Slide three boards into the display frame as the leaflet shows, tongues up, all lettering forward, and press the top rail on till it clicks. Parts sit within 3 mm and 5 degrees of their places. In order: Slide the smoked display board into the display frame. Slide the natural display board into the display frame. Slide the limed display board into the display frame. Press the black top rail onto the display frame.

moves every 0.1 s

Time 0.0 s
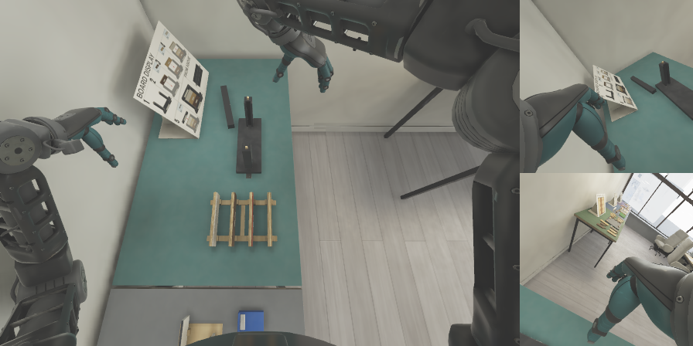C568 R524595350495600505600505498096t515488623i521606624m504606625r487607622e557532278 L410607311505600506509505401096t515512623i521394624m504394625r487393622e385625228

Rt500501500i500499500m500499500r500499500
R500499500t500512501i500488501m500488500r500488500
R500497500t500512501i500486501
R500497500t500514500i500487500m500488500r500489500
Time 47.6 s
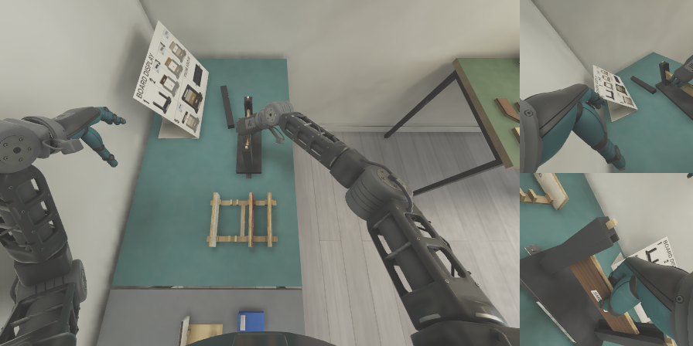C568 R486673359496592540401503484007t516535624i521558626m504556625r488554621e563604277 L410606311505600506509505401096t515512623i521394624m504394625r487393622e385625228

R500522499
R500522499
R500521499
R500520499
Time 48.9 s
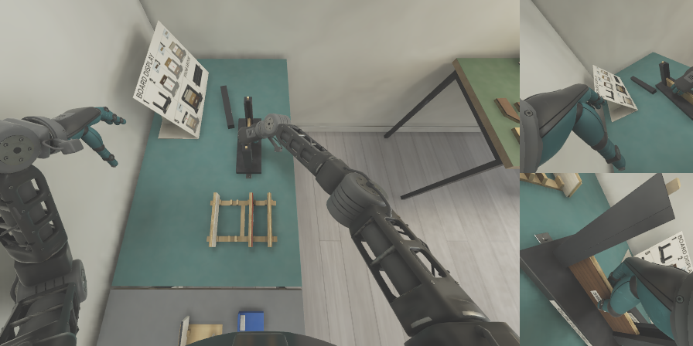C568 R486686359496591541401503485010t516532625i522558626m504556626r488554621e553609274 L410606311506600506509505401096t515512623i521394624m504394625r487393622e385625228

Rt500497500i500504500m500504500r500505500
Rt500492499i500510499m500512499r500511500
Rt499487499i499514499m500515499r500515500
Rt499492500i499509500m500510500
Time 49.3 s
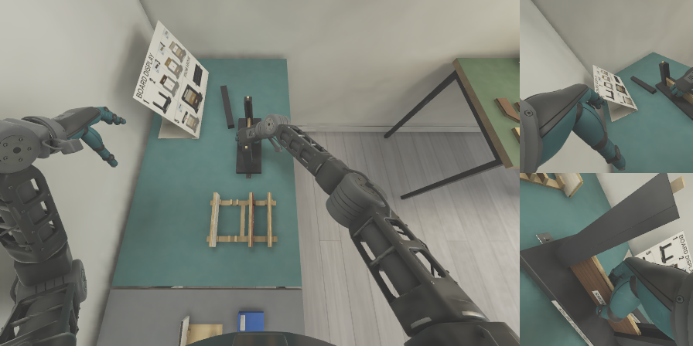C568 R486686359496591540401503484033t515522624i521571625m504570625r488568621e553609274 L410606311506600506509505401096t515512623i521394624m504394625r487393622e385625228

Rr500507500
Rt500501500
Rt500501500
R500493501
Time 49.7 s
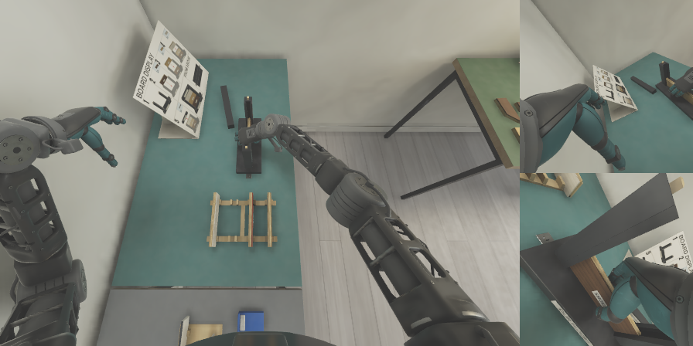C568 R486686359496591540401503484035t515522624i521572626m504571625r487572621e553609274 L410606311505600506509505401096t515512623i521394624m504394625r487393622e385625228

R500480501
R501466500e526489508
R501455500e530483509
R500448501e526481509
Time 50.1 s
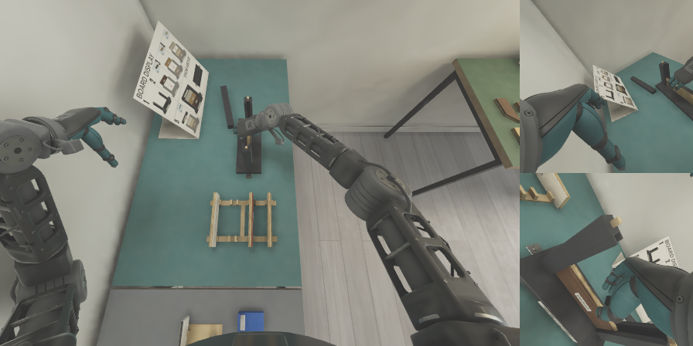C568 R486670359497591541401503485035t515522624i521572626m504571625r487572621e563605277 L410606311506600506509505401096t515512623i521394624m504394625r487393622e385625228

R499447500e521480509
R500447500e517479508
R501447499e515478507
R503453490500500501500e523482503
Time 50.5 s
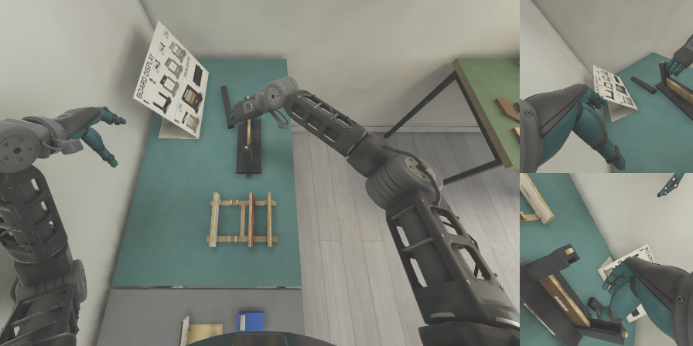C568 R487647358497591541401503485035t515522624i521572626m504571625r487572621e571595281 L410606311506600506509505401096t515512623i521394624m504394625r487393622e385625228

R506463475501500501500
R510478461502500501500
R512491453503501501500
R513500449503501501500
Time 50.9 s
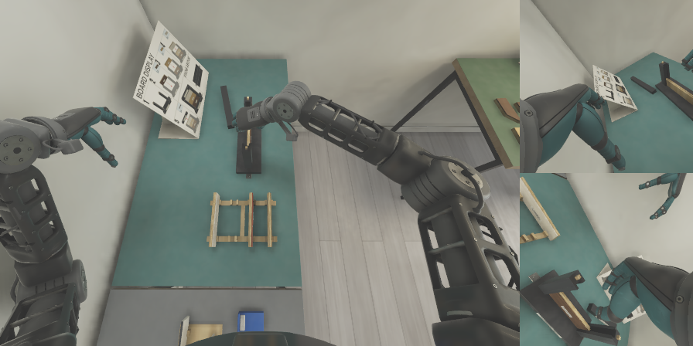C568 R491639341496590544401503486035t515522624i521572626m504571625r487572621e588593277 L410606311506600506509505401096t515512623i521394624m504394625r487393622e385625228

R513501448503501501500e539501482
R512502449502501501500
R512502449502500501500
R512505449502500501500
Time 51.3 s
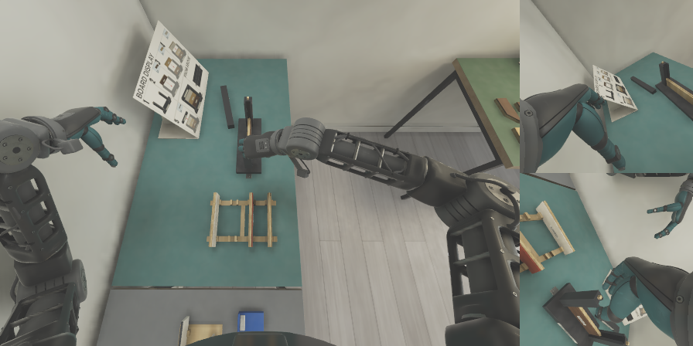C568 R497639319495588548401502487035t515522624i521572626m504571625r487572621e604594269 L410606311506600506509505401096t515512623i521394624m504394625r487393622e385625228

R513509449502501501500
R512515451503501501500
R511521454503501501500
R511527456
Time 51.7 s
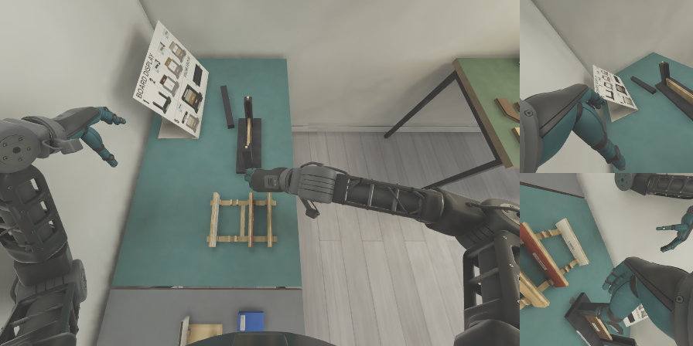C568 R502647298495585552401500489035t515522624i521572626m504571625r487572621e615599257 L410606311506600506509505401096t515512623i521394624m504394625r487393622e385625228

R511531458502500500500
R511533460503501500500
R510533461502501501500
R508529465502500501500
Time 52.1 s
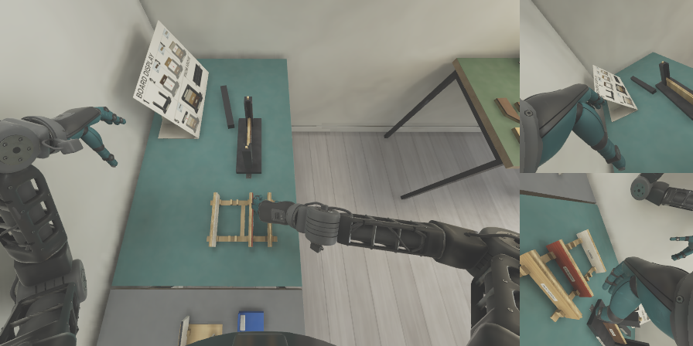C568 R507659282495584554400500490035t515522624i521572626m504571625r487572621e621607244 L410606311506600506509505401096t515512623i521394624m504394625r487393622e385625228

R507521474502500500500
R504513484
R502506494
hold
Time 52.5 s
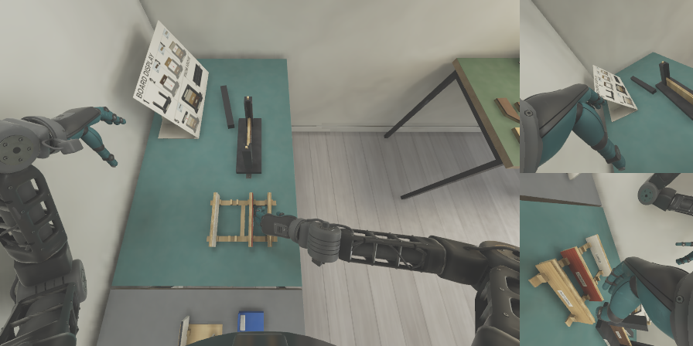C568 R509665274494583556400500490035t515522624i521572626m504571625r487572621e623610238 L410606311506600506509505401096t515512623i521394624m504394625r487393622e385625228

hold
hold
hold
R500510499i500499500r500498500e498501500
R500521498t500505500i500496500m500499500e497506497
